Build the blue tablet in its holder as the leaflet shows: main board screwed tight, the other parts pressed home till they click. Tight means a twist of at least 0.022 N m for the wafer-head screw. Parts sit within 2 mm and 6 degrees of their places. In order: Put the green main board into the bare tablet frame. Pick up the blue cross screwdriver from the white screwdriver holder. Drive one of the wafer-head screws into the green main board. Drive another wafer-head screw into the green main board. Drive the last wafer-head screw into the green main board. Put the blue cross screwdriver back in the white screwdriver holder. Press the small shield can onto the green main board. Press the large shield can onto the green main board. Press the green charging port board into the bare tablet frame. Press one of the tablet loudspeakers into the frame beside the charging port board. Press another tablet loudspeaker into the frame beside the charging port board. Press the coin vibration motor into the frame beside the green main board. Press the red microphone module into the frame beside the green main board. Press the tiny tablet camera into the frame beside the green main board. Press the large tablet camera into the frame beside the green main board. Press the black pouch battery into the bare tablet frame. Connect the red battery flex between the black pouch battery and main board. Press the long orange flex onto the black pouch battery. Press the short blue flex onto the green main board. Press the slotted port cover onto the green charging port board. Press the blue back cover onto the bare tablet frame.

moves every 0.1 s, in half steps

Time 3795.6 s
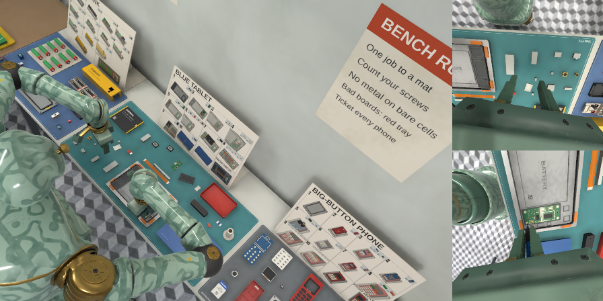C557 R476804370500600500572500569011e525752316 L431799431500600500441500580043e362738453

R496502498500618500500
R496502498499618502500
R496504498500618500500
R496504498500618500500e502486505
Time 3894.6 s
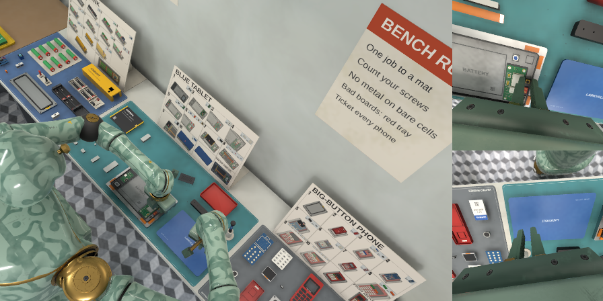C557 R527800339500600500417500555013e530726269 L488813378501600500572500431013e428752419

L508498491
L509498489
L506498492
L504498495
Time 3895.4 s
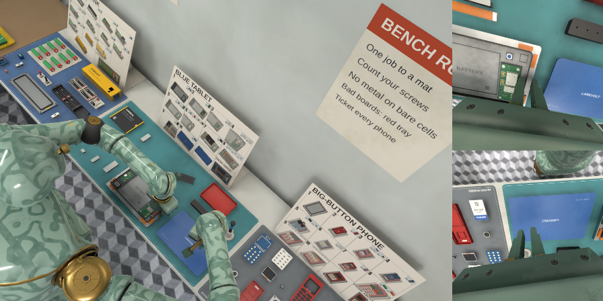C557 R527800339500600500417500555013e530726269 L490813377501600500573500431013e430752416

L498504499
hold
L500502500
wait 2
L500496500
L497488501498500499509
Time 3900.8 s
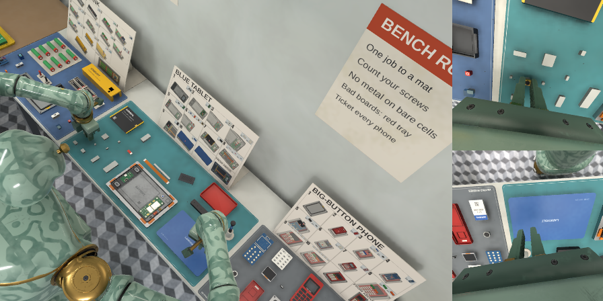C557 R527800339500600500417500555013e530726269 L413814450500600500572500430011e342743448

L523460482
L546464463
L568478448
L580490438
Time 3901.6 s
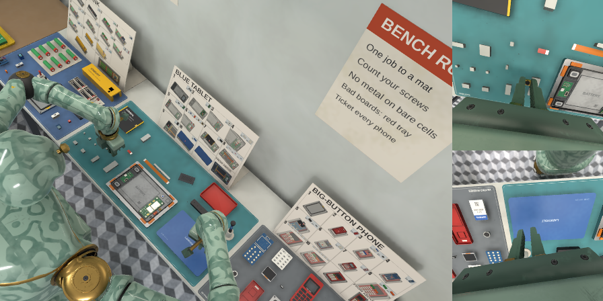C557 R527800339500600500417500555013e530725269 L441807429500600500572500430011e370746451

L581500437
L581498437
L581498437
L581498437
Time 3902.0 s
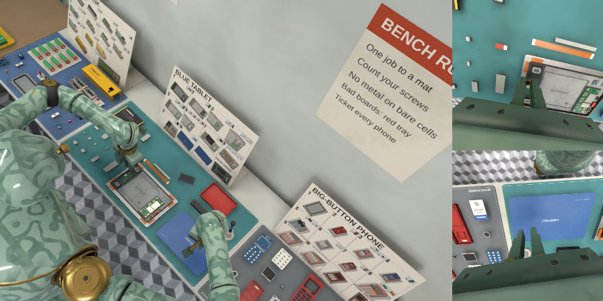C557 R527800339500600500417500555013e530725269 L459807415500600500572500430011e391748447

L581498437
L581498437501500498500
L581500437
L584500436
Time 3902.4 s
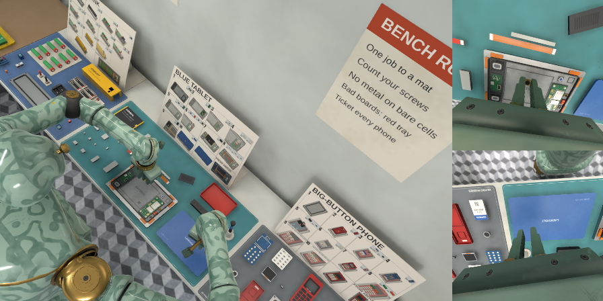C557 R527800339500600500417500555013e530725269 L476808402499600500572500430011e410748438

L583500437
L580504438501498498500
L574510444
L552520459
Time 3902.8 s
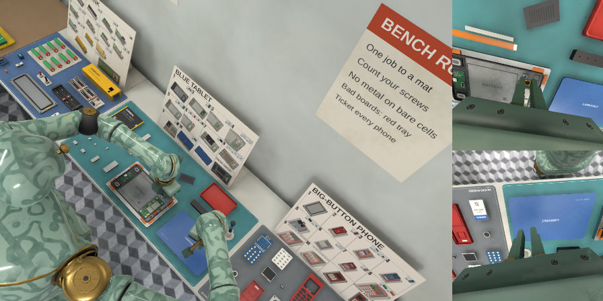C557 R527800339500600500417500555013e530725269 L490809390499600500572501431011e426748423

L529526478
L512518492
hold
hold
hold
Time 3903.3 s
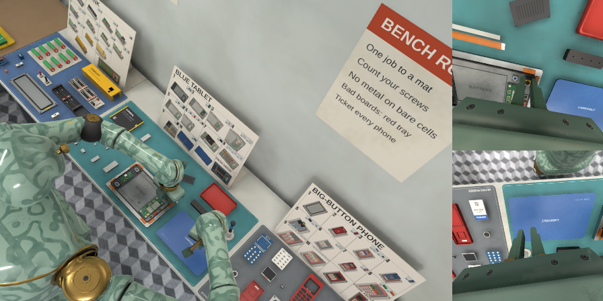C557 R527800339500600500417500555013e530725269 L494812387500600500572500431011e429751418

hold
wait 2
L500502500
L499504502
L499504502499500497500
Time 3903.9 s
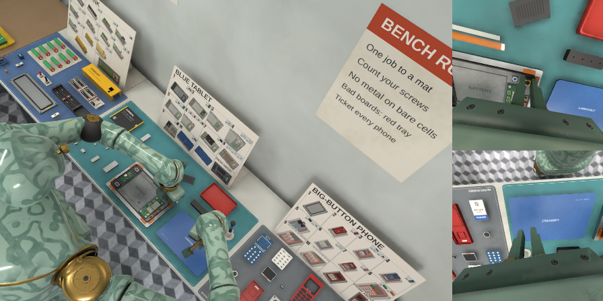C557 R527800339500600500417500555013e530726269 L495813388500600500572500431011e429751418

L500504500499500497506
L498502499500500500500
hold
hold
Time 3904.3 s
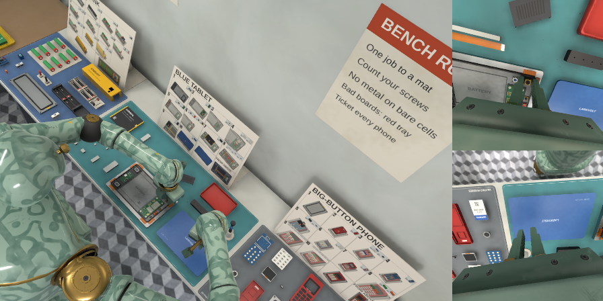C557 R527800339500600500417500555013e530725269 L494813388500600500572500431017e429751418

hold
L500496500
L501494498
L505494493
L509498489
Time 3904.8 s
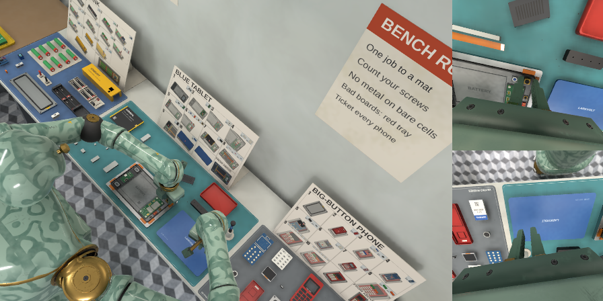C557 R527800339500600500417500555013e530726269 L495813387500600500572500431017e429751417

L509498489
L508498491
L505498493
hold
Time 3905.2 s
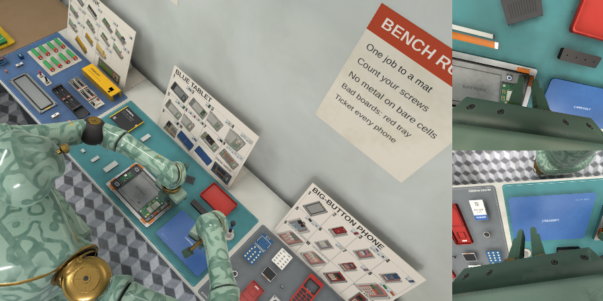C557 R527800339500600500417500555013e530726269 L497813385500600500572500431017e431751415

L500502500
L500506500
L500506500
L498504499
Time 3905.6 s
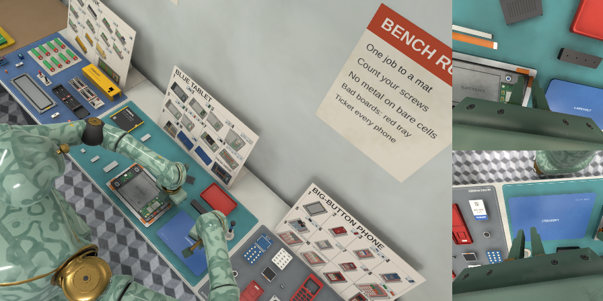C557 R527800339500600500417500555013e530725269 L497813385500600500572500431017e431751415

hold
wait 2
L498498499
L497490501500500500540
L492476514500498500540
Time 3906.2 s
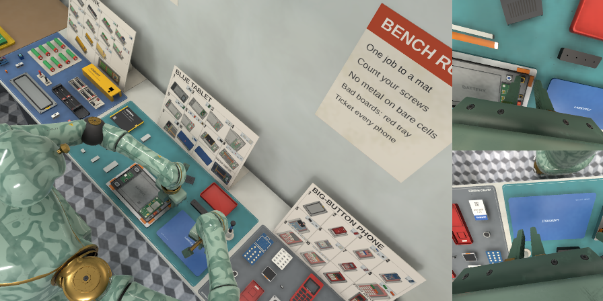C557 R527800339500600500417500555013e530726269 L497812386500600500572500431044e431751415

L482466532500492500540
L465474557500478500540
L454486578500464500534
L447494588499456502500
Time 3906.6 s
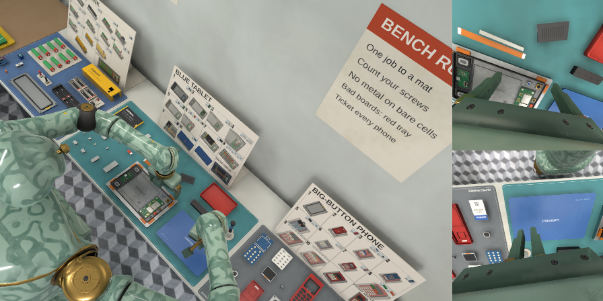C557 R527800339500600500417500555013e530726269 L491808396501600500582499442102e424748426

L447498590499454502500
L447500588499452502500
L447500590500452500500
L448500591500454500500
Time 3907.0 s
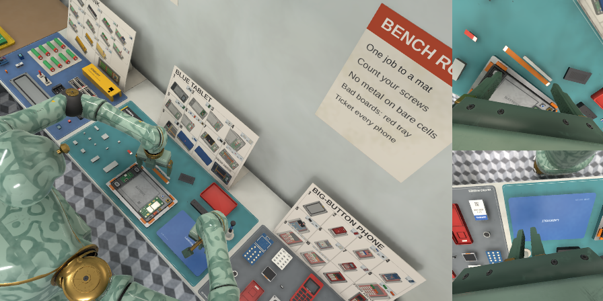C557 R527800339500600500417500555013e530726269 L478808418501600500597499478102e411746438

L449500589499454502500
L447498588499454502500
L447498588502452501500
L449500589502452501500
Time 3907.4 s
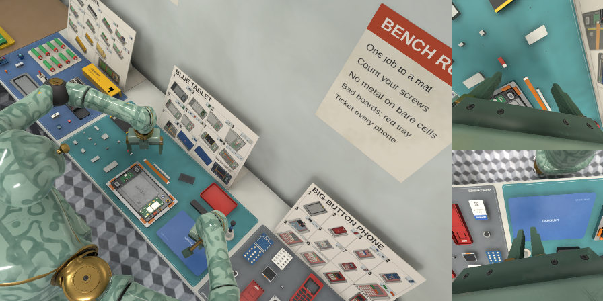C557 R527800339500600500417500555013e530726269 L467807437501600500599499512102e397744446

L449500589500454500500
L449498589500454500500
L447500588499454502500
L447500588499454502500
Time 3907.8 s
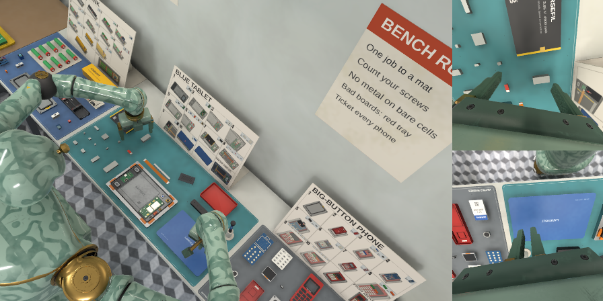C557 R527800339500600500417500555013e530726269 L458807453500600500591500541102e386743450

L449500589500454500500
L450500587502454501500
L452504582502460501500
L465510561500474500500
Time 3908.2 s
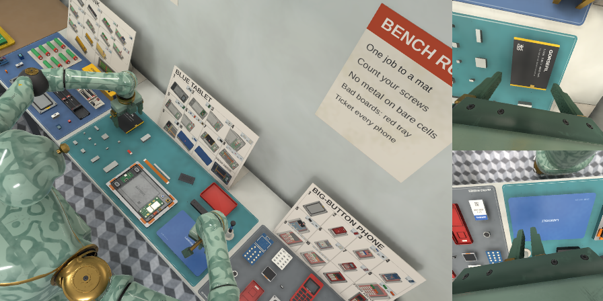C557 R527800339500600500417500555013e530726269 L446808473500600500572500570102e379742452

L477516538500486500500
L489510517
L496502505
hold
hold
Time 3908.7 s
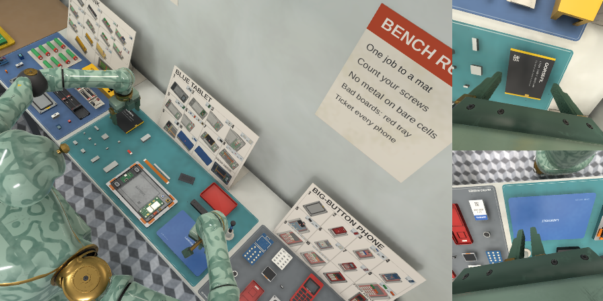C557 R527800339500600500417500555013e530726269 L444810477500600500569500572102e378743452

hold
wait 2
L501512498
L501526498
L500530500
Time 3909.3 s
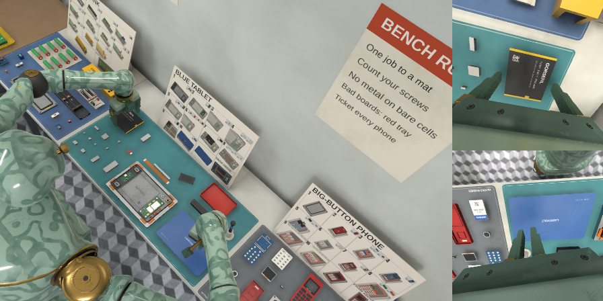C557 R527800339500600500417500555013e530726269 L445813477500600500569500572102e378744451

L500522500
L500512500
hold
hold
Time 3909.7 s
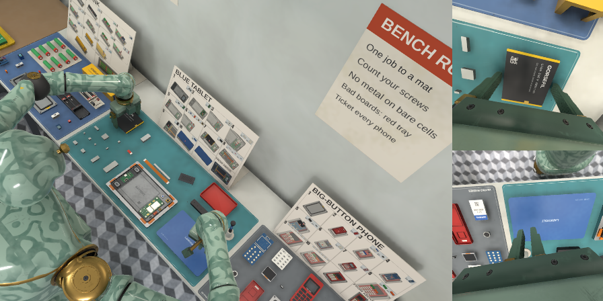C557 R527800339500600500417500555013e530726269 L445816477500600500569500572102e379746451

hold
hold
L498498499500500500481
hold
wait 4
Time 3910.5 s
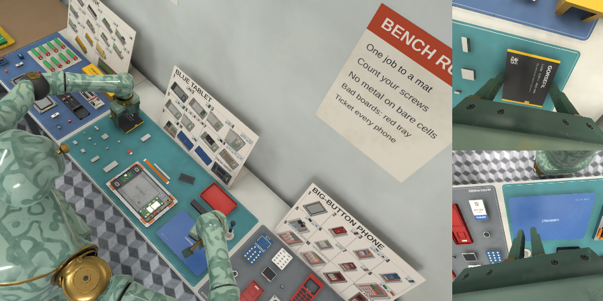C557 R527800339500600500417500555013e530726269 L444816477500600500569500572091e379746451

L501494498
L502486496
L503470488
L507456473
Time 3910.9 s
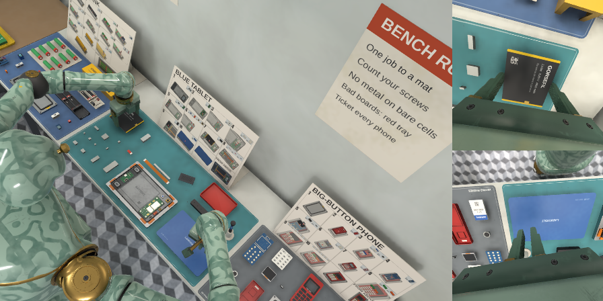C557 R527800339500600500417500555013e530726269 L445812475500600500569500572091e378744451

L516460442
L524476412e505482504
L528488399
L528496397
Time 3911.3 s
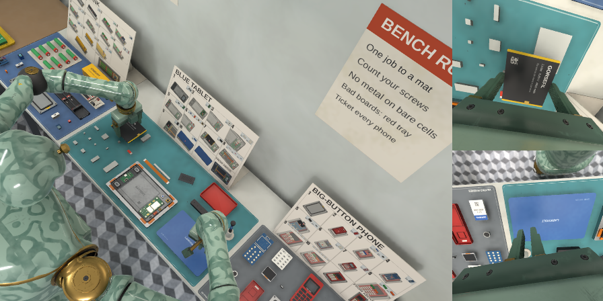C557 R527800339500600500417500555013e530726269 L450807457500600500569500572091e379741452

L528498397
L529500395
L529498395
L527498394
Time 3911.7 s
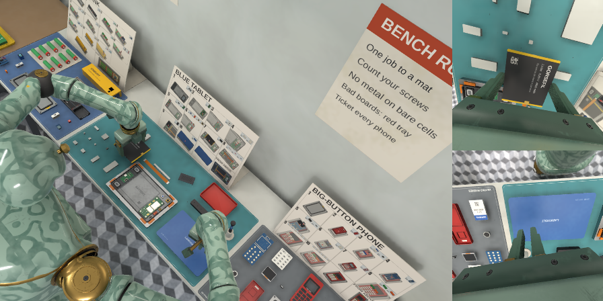C557 R527800339500600500417500555013e530726269 L456808438500600500569500572091e386741451

L528498397500500500500
L528500397
L528500397
L528500397
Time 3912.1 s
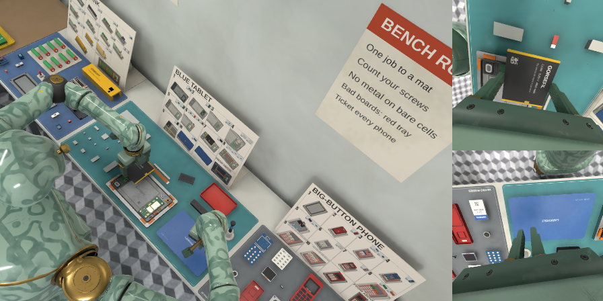C557 R527800339500600500417500555013e530726269 L463808414500600501569500572091e398741447

L529504401
L526512409
L517522433
L510526461
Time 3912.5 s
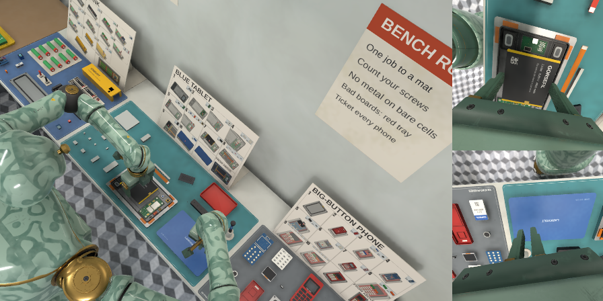C557 R527800338500600500417500555013e530726269 L468811397499600500569500572091e410743440

L504518484
hold
hold
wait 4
L501502498
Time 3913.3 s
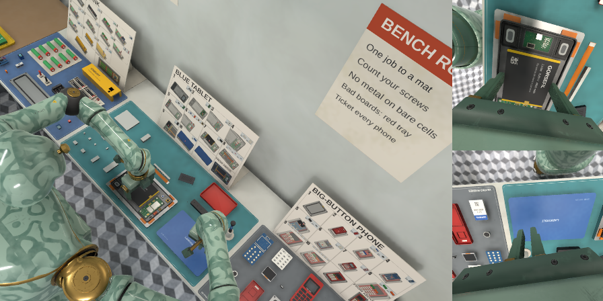C557 R527800339500600500417500555013e530726269 L468813396500600500569500572091e411745438

L501506498501500498500
L501506498
L500504500500500500514
L500502500500500500506
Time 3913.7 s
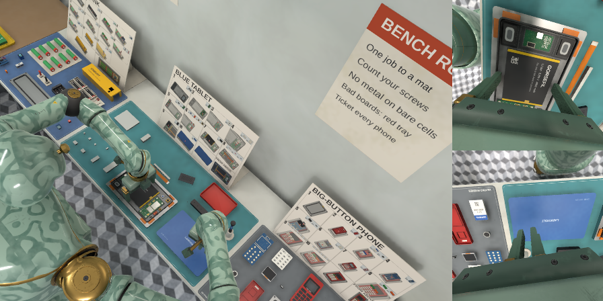C557 R527800339500600500417500555013e530726269 L469814396500600500569499572103e411746438

L498500499
L498494499
L500488500
L509486510
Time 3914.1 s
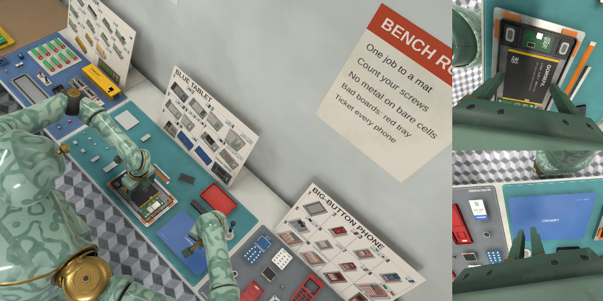C557 R527800339500600500417500555013e530726269 L469813396501600500569499572097e411745438

L519490521
L535494535
L543498542
L533502536
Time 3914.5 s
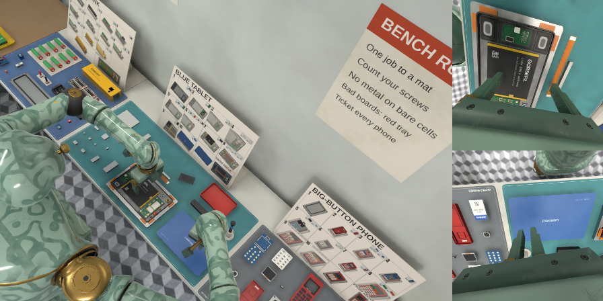C557 R527800339500600500417500555013e530726269 L476812404500600500569500572097e413744437

L519504521
L509506508
L503508503
L500508500
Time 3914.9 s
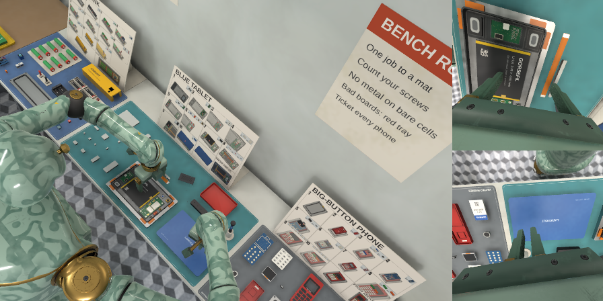C557 R527800339500600500417500555013e530726269 L478814406500600500569500572097e414746436

hold
L498504499
hold
hold
L498494499
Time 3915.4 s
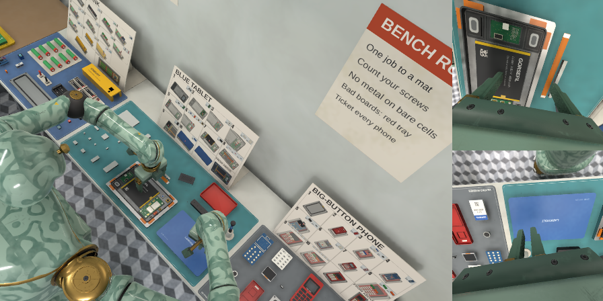C557 R527800339500600500417500555013e530726269 L478814406500600500569500572097e413746436

L497486501500502500460
L491474511501506498460
L482466523501514498460
L471472538500538500472
